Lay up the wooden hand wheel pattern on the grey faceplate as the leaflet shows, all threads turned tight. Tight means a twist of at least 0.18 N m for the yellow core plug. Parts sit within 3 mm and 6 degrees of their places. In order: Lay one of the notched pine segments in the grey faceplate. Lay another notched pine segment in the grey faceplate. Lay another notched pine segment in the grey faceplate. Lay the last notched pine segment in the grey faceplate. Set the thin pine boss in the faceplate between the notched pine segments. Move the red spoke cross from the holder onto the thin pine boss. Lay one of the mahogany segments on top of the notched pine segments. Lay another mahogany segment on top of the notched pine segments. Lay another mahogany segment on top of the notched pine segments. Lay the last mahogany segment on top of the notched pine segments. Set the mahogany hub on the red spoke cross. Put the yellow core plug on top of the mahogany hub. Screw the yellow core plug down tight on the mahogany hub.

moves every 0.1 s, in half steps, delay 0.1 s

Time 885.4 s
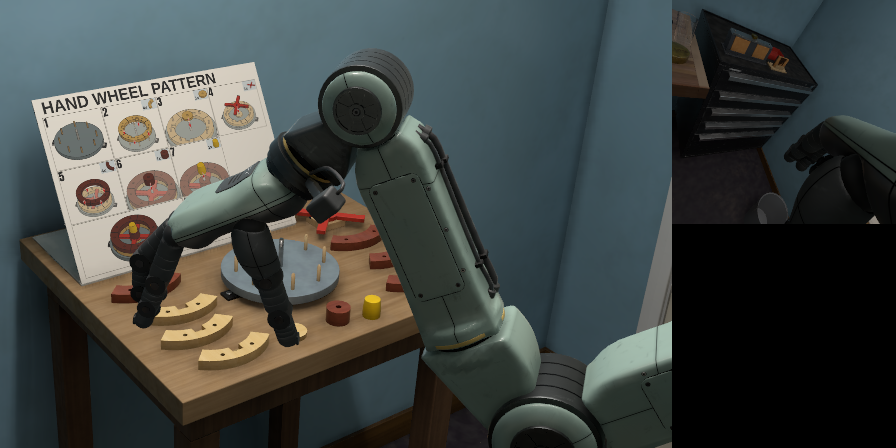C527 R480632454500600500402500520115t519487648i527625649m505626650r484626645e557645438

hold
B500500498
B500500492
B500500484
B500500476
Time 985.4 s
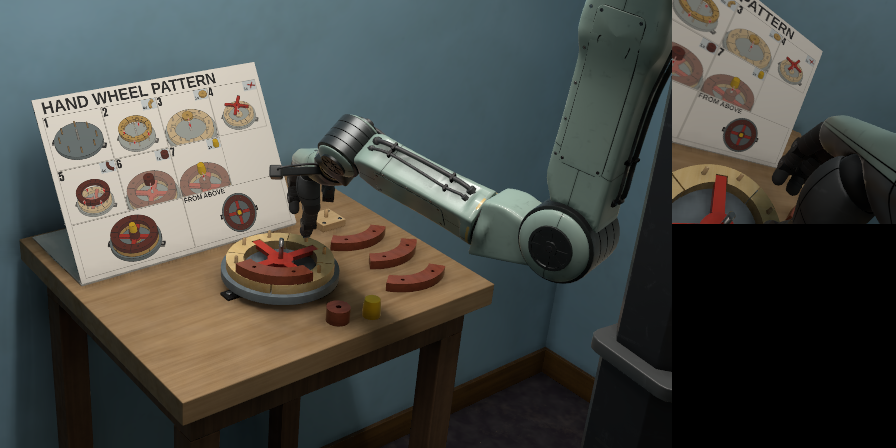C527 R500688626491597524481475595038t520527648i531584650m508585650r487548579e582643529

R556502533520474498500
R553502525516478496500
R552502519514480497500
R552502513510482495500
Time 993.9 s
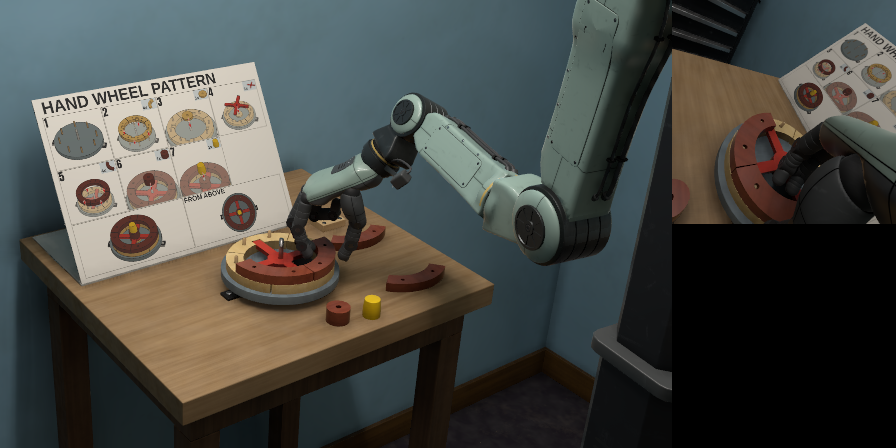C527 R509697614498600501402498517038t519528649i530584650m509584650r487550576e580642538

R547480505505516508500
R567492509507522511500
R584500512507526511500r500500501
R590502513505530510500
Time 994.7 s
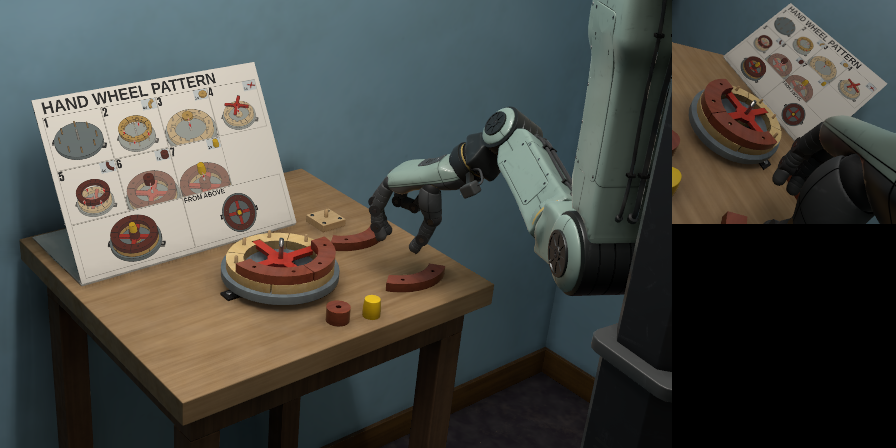C527 R541693620487599510415484551038t519528649i530584650m508585650r487548580e587643519

R561528510496520498500
R541534508498514498500
R521530504
R506520501
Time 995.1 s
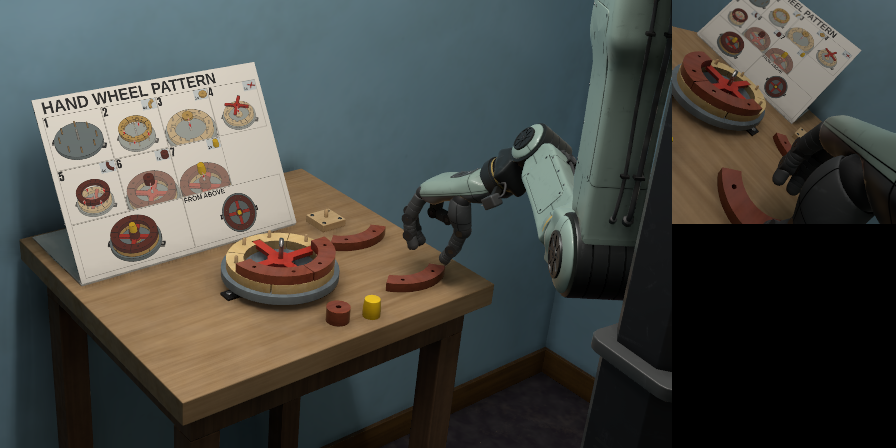C527 R553699622488599509423485562038t519528649i530584650m508585650r487548580e586643516

R500510500
hold
hold
hold
R500502502496500498500
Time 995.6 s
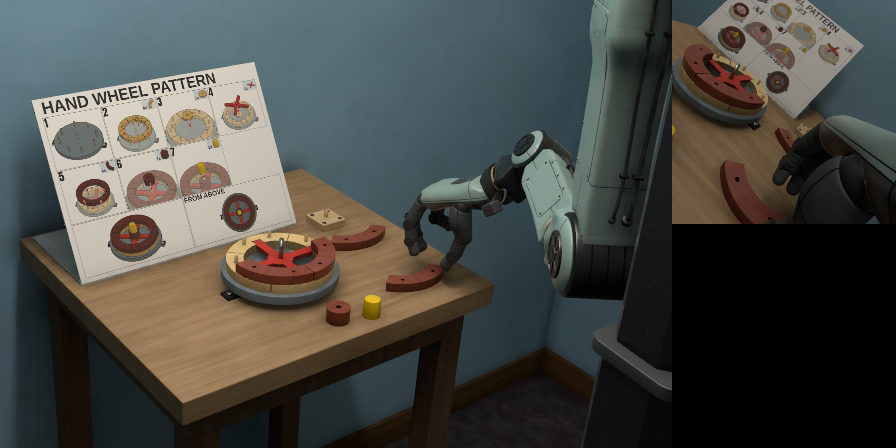C527 R553701622489599509423485562038t519528649i530584650m508585650r487548580e586643516

R498506502490500497500
R498514504481500494500
R499524506475500490500
R499530506477500492500
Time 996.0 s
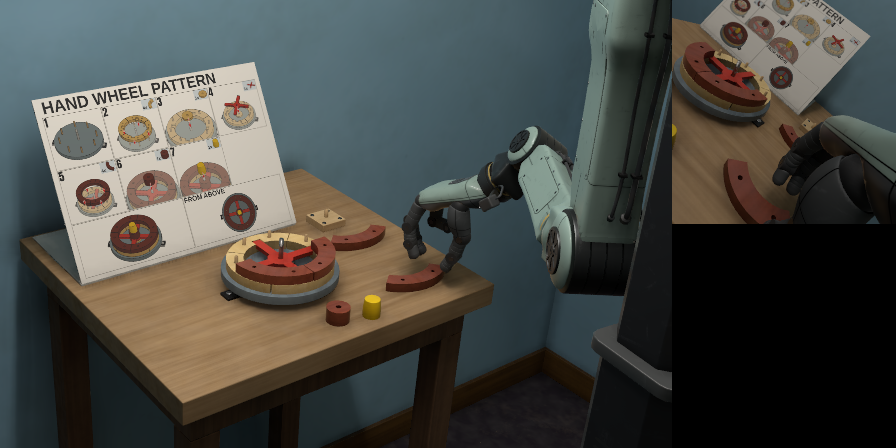C527 R553702622491600501423492563038t519528649i530584650m508585650r487548580e586643521

R498530504483500496500t500503500i500499500m500499500
R500522500492500497500t500506500i500496500m500495500
R500514500
Rt500505500i500496500m500495500
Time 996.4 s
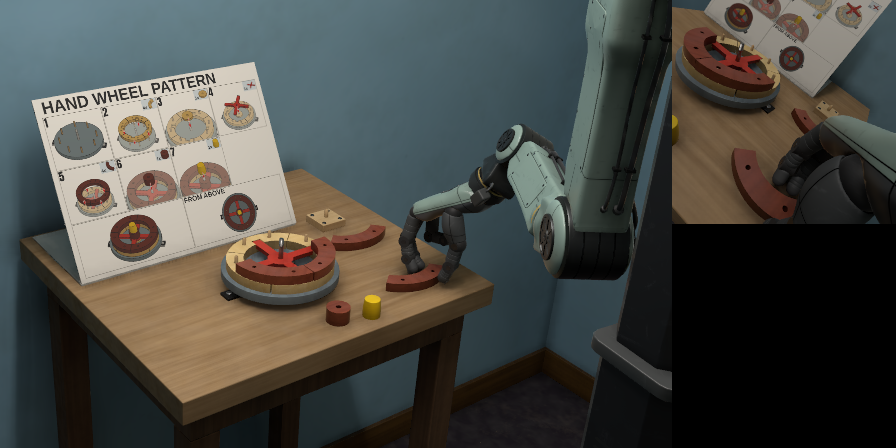C527 R553709622496599488422504563034t519530649i530583650m508583650r487548580e586643528

Rt500505500i500496500m500495500
Rt500500499i500496500m500499500
Rt501506498i500498499m500498499r500500499
R500502498t502519495i499493498m500493497r500500497
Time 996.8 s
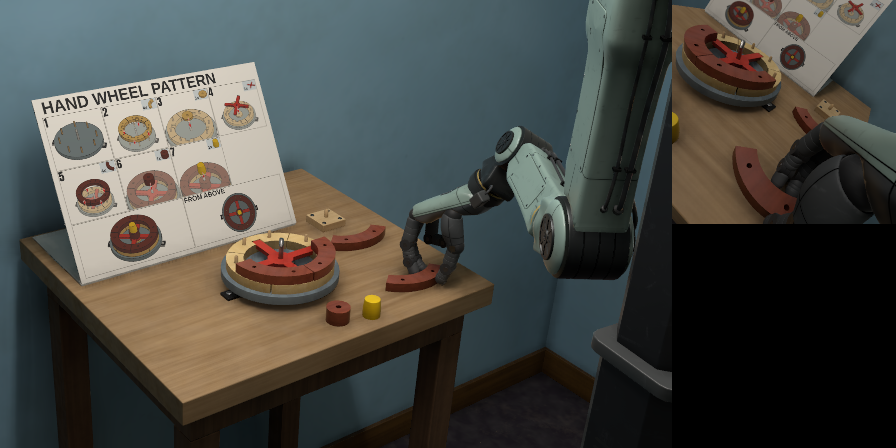C527 R553709623496599488422504563027t519533649i531579650m508579650r487548580e586643529

Rt503530490i499488496m500487495r500500496
Rt503531489i498486496m499486495
Rt503530489i498485495m499485494r500500497
R500498500r500500497
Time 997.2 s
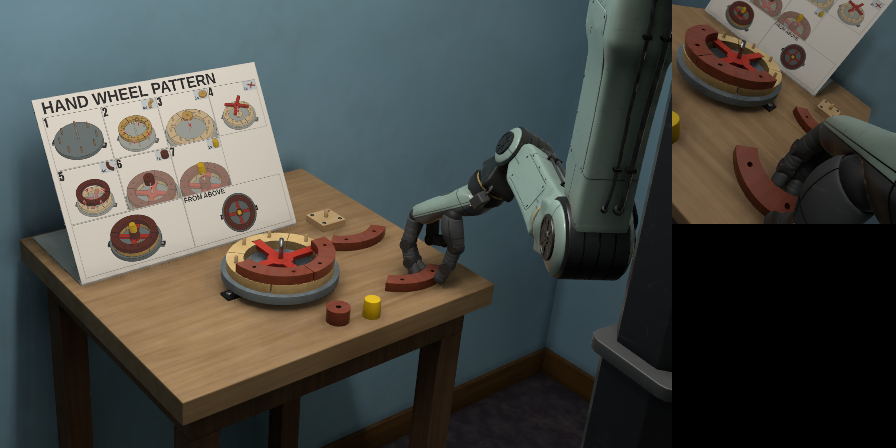C527 R553710622496599488422504563024t520536648i531579650m508579649r487548576e586643528

R500490500r500500497
R498476500r500501497
R492454501502506500500r500501497
R486434499506512499500
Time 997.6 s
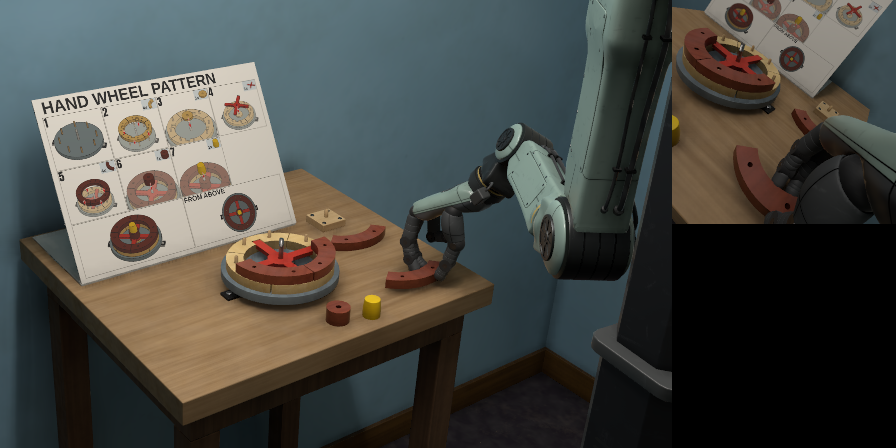C527 R553707622496599488423504563023t519536648i530579650m508579649r487549573e586643528

R476428498512520499500r500501497
R466432497516528500500
R460448498518532502500
R460466498518534502500r500501498
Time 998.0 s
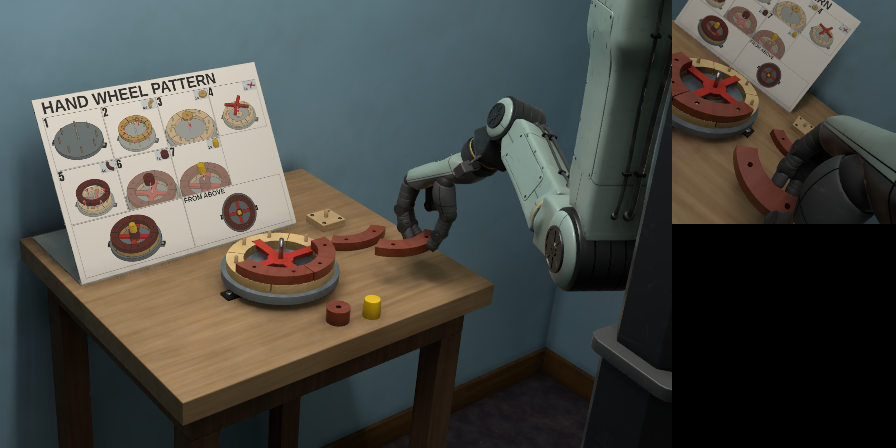C527 R547692622495600497433499574023t519536648i530579650m508579649r487550569e587643520

R458482502514534503500
R456494504511534505500
R454500507507534505500
R452500507503536506500
